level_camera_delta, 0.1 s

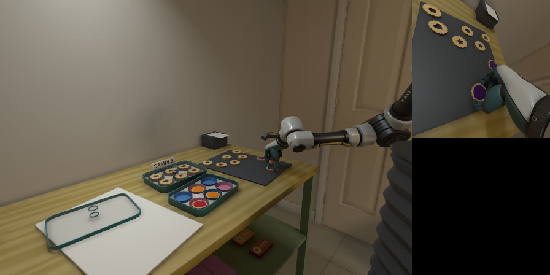R 277 388 925, 0 100 0, -24 0 97, 29, tips 15 16 124, 15 77 125, 6 44 66, -10 41 59, -21 40 53. Base. Camera 411, -1 26 97, 100 3 0

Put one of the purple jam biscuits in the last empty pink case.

R500488500500500500485t500506500i500494500m500500500r500500500l500500500 B500500500
